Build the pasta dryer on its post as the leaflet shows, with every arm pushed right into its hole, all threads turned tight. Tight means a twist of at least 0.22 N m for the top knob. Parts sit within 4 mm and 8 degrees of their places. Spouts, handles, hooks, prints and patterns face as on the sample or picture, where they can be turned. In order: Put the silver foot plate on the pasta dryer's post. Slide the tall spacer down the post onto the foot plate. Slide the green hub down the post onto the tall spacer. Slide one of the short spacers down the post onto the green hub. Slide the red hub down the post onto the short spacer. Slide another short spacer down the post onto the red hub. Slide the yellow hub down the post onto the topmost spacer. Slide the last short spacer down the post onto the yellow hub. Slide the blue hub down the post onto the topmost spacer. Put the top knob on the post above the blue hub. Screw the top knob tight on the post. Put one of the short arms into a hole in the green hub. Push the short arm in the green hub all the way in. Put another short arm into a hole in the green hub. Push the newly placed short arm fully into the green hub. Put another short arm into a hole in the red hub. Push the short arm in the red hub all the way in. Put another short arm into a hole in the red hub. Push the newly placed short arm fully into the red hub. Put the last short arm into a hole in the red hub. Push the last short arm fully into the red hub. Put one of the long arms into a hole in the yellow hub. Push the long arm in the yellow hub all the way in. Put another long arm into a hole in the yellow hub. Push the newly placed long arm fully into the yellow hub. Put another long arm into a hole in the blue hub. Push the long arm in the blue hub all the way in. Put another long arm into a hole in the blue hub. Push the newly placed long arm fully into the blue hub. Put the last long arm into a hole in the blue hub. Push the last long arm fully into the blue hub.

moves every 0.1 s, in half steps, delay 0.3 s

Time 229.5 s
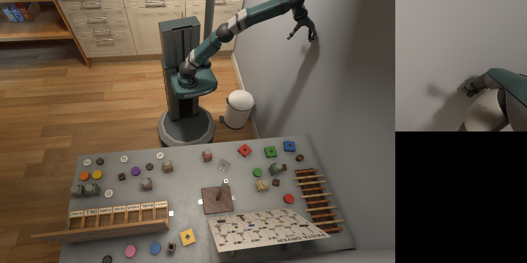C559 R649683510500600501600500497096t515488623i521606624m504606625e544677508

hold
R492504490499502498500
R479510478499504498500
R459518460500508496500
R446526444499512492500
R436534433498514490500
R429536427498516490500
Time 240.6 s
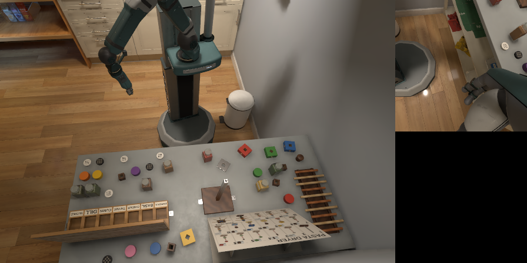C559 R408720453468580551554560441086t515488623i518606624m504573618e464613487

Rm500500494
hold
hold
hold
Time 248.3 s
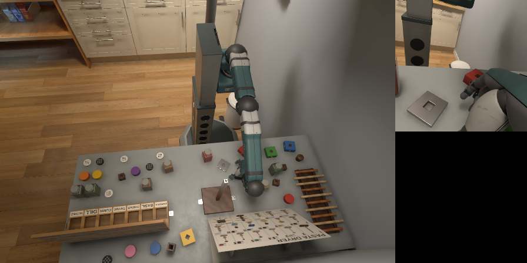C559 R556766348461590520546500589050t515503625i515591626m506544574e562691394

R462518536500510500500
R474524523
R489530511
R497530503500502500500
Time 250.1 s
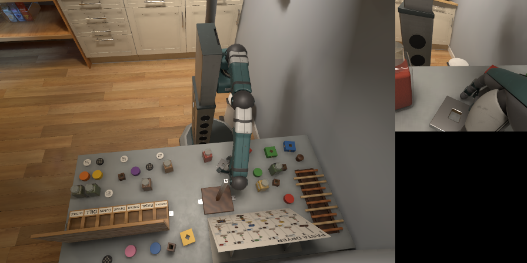C559 R546775358462589524554500584050t516503625i516591626m506544574e555682395

Rt500516499i501484499m500500497
Rt500514498i501485498m500500497
Rt500517497i501484497m500500497
Rt500518497i501484497m500500497
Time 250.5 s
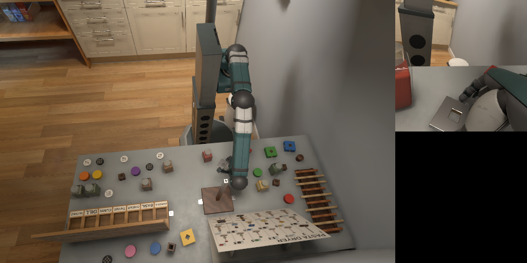C559 R546775358462589524554500584037t516511625i516583626m506544572e555682395

Rt500513499i500488499m500500497
Rt499503500i499497500m501500497
Ri500497500m501500497
Rm500500499
R498502501m500500501
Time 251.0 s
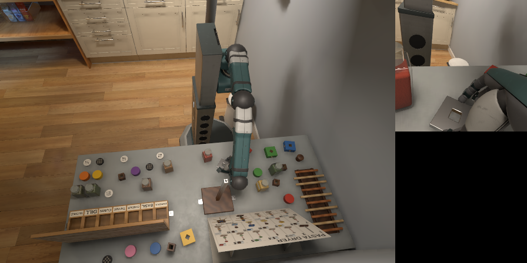C559 R546775358462589524554501584034t516514624i516581625m506544568e555682395

hold
Rt500504500m500500502
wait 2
Rt500506500i500493500m500500501
Rt501515498i501485498
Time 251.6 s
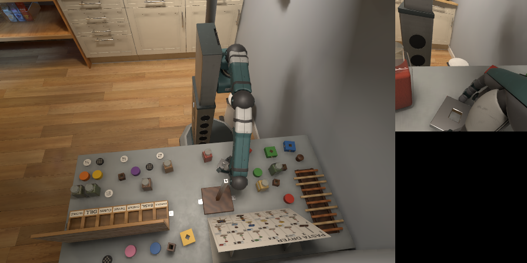C559 R546775358462589524554501584035t516513625i515582625m506544567e555682395

Rt501524496i502476496m500500499
R500500500t501527494i502473494m500500497
R500498500t501528494i502472494
Rm500500497
R498504501m500501498
Rt501524494i503477494
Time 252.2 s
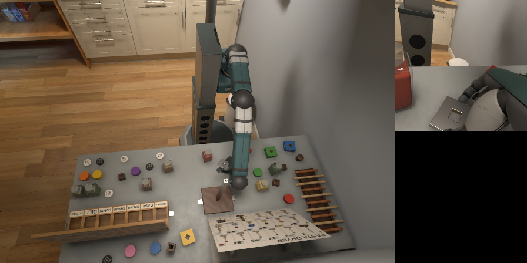C559 R546775358462589524554501584032t516515624i515580625m506544567e555682395

hold
hold
hold
R498500501
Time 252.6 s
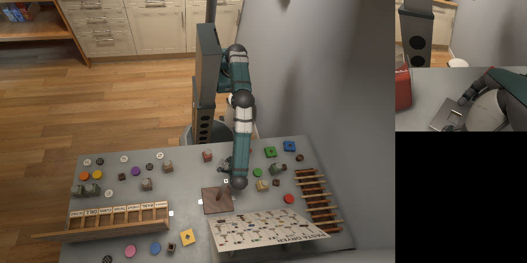C559 R546774358462589524554500584025t517519624i515574625m506545564e555681395

R498484501
R500462500
R500442500497502503500
R501436502495508508500
R501446502491516514500
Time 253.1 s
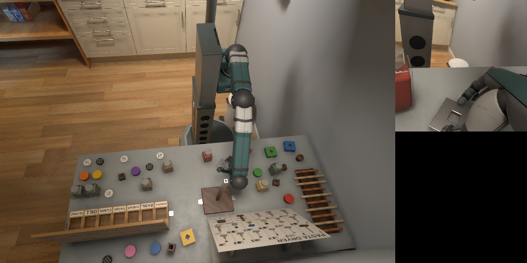C559 R545774358462589524554500584025t517519624i516574625m506545564e555680395

R502460499486520520500
R502470499484524521500
R502472499483528522500
R501472502483530522500
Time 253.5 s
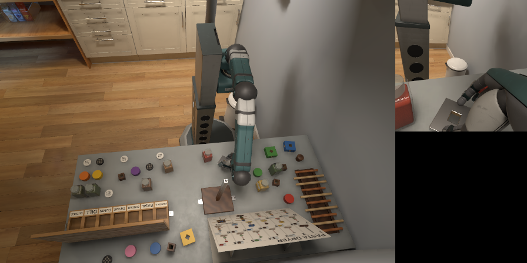C559 R545762358459588523558507581025t516519624i516574625m506545564e555669397

R501472502484530521500
R500472500484530519500
R501472497483530517500
R500472500483530517500
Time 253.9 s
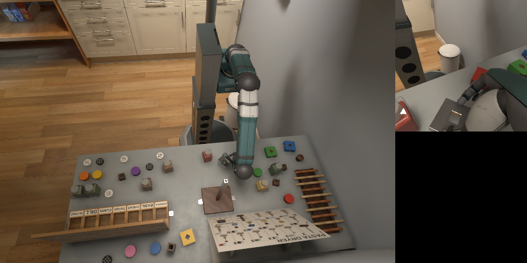C559 R546756358449583521570526567025t516519624i516574625m506545564e556659400

R500472500483532517500
R500472500482532515500
R499472498482532515500
R499472498483532513500
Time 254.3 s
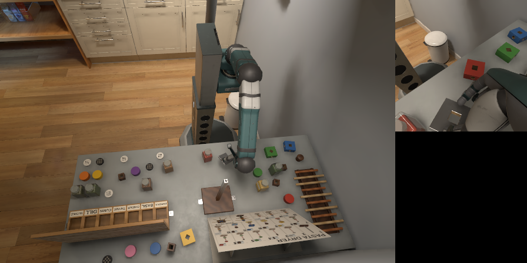C559 R546751358443579523578542547025t516519624i516574625m506545564e556650404

R499472498483534513500
R500472500483534511500
R498472501485534510500
R498472501484534508500
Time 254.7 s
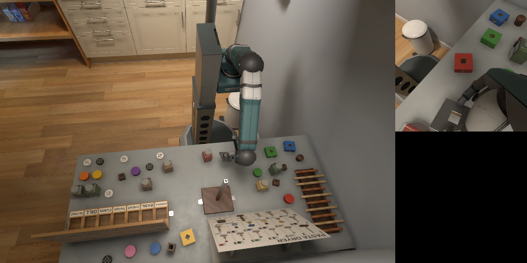C559 R546745358441576527580555522025t516519624i516574625m506545564e556642409

R499472498484536508500
R499472498483536506500
R499472498483534506500
R498472501483534506500
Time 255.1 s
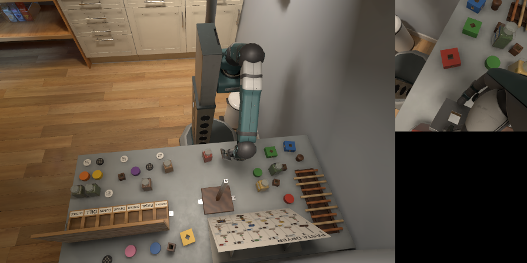C559 R545740358442575533578562496025t516520624i516574625m506545564e555636414

R499472498484534504500
R499474498486532503500
R500478500488526502500
R498482501490522502500
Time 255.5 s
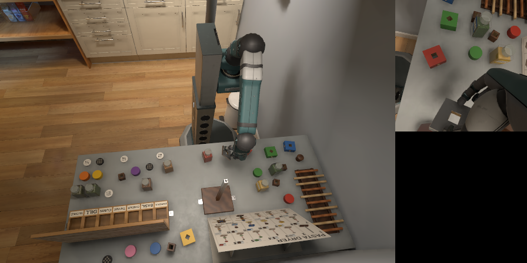C559 R545734358448576538570564469025t516520624i516574625m506545564e555629419

R498484501490520502500
R498490501494512500500
R500496500
hold
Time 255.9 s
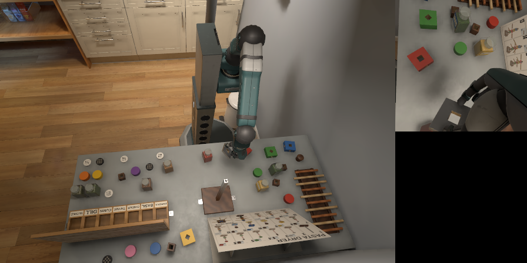C559 R546730358454579541561561450025t516520624i516574625m506545564e554625424

hold
hold
B496500500
B490500500
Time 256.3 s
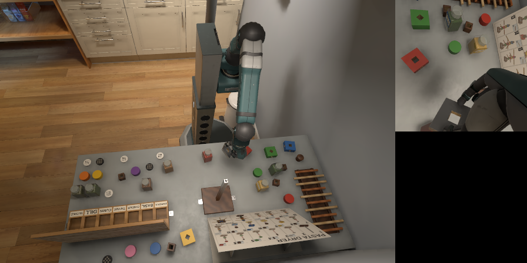C559 R545729358456580541558560445025t516520624i516574625m506545564e554624426

B482500500
B474500500
B466500500
B460500500
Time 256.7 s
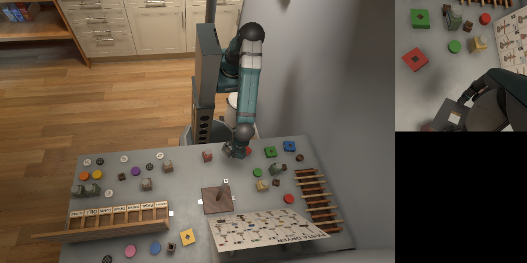C559 R544729358456580541558560445025t516520624i516574625m506545564e552624425

B454500500
B447500500
B441500500
B437500500
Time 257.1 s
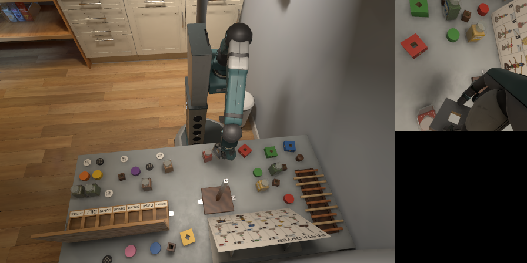C559 R531729356456580541558560445025t516520624i516574625m506545564e540624424

B433500500
B430500500
B427500500
B425500499
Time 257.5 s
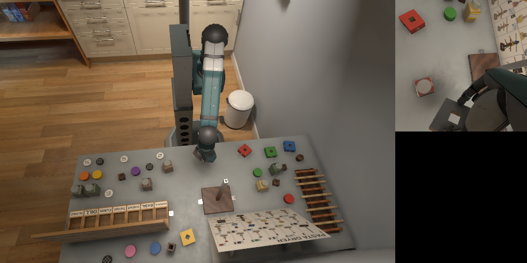C559 R508729354456580541558560445025t516520624i516574625m506545564e516624421

B424500499
B424500499
B424500500
B425500500
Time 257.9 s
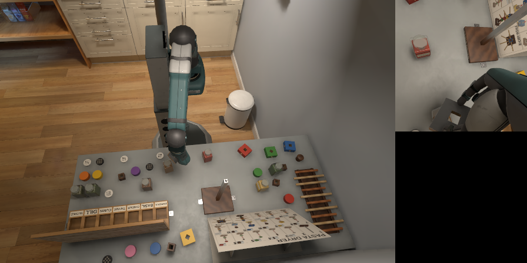C559 R478729350456580541558560445025t516520624i516574625m506545564e487624418

B427500499
B430500499
B434500499
B439500500
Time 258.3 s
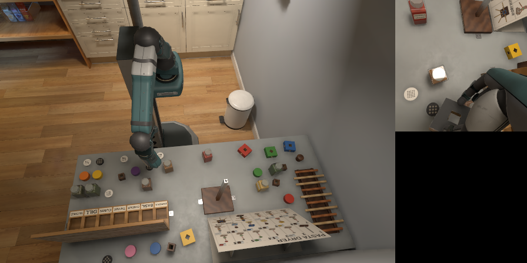C559 R447729347456580541558560445025t516520624i516574625m506545564e456624414

B444500500
B449500500
B455500500
B462500500
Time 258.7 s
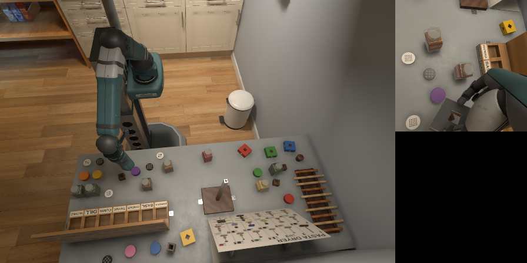C559 R422729344456580541558560445025t516520624i516574625m506545564e428624411

B469500500
B476500499
B484500499
B491500500
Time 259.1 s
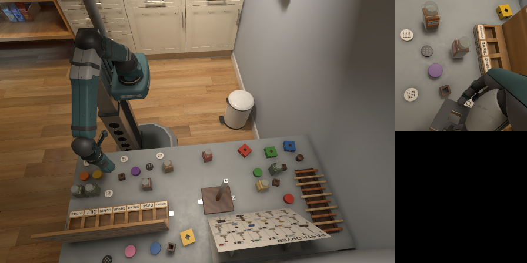C559 R400729342456580541558560445025t516520624i516574625m506545564e409624409

hold
hold
hold
hold
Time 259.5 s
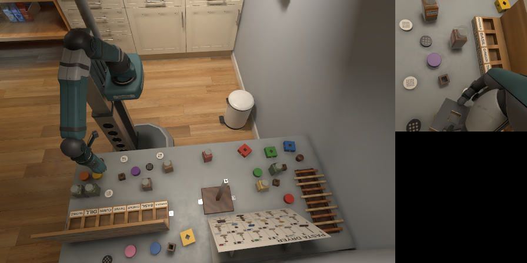C559 R393729341456580541558560445025t516520624i516574625m506545564e402624408

R504498499
R525490493496504500500
R548482486492506501500
R564476482489510500500
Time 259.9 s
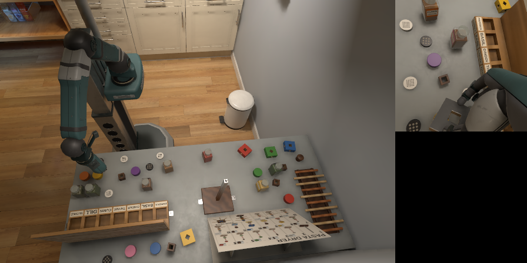C559 R393729341456580541558560445025t516520624i516574625m506545564e402624408

R573474478487512499500
R584472474486514497500
R594468472485514495500
R600466470484516493500
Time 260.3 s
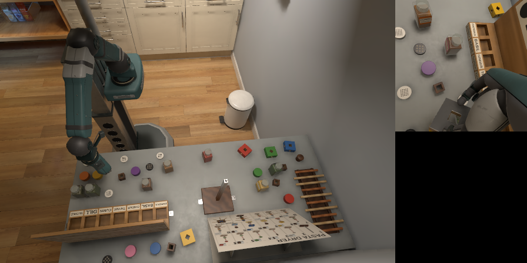C559 R401726338458582539556558440025t516520624i516574625m506545564e405623410

R602464469482516492500
R600464470484516491500
R600464470485518489500
R602466469484518487500
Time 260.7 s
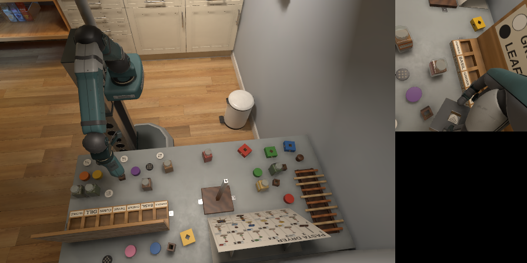C559 R417721333463586535551551431025t516520624i516574625m506545564e412621412

R602466469486518486500
R601466472488518485500
R601466472487520483500
R600466470486520482500
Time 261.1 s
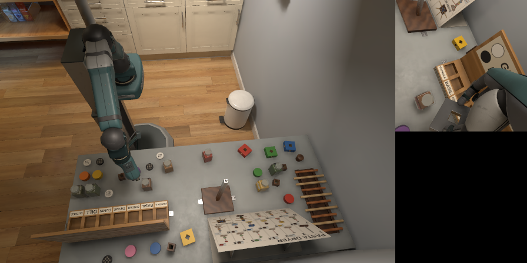C559 R440713326475593528544537418025t516520624i516574625m506545564e418621413

R598466471488520481500
R598466471490520478500
R598468471490520478500
R600466470489520476500
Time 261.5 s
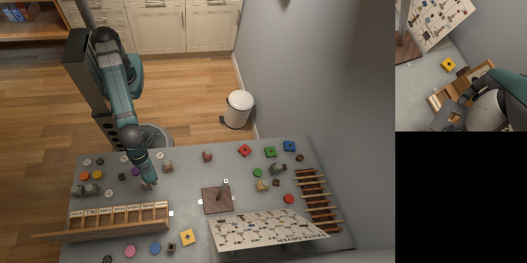C559 R461707319489597523536525410025t516520624i516574625m506545564e424623412

R599468473491520476500
R599466473493520475500
R598466471494518474500
R597468469494518474500
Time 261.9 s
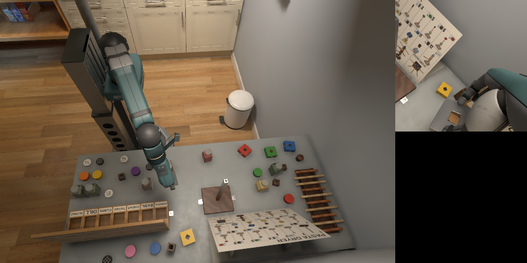C559 R482700313507598516526514404025t516520624i516574625m506545564e431627410

R596470472496518474500
R585474476497516475500
R569476480496514478500
R560480483497512480500
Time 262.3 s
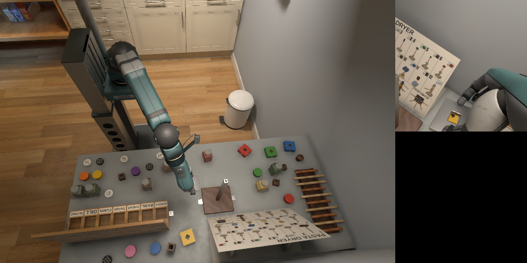C559 R503693306526596510514507401025t516519624i516574625m506545564e438634406

R552482484498510484500
R533490492
R512496498499502496500
hold
